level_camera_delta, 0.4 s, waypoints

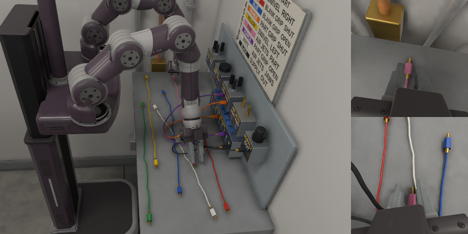R 158 845 747, 19 82 -54, -94 -1 -35, 26. L 75 836 1317, -7 74 66, 99 -1 12, 24. Base. Camera 888, 6 65 76, 100 -9 0

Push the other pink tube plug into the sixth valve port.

R500500499498500500500 L500500500 B500500500
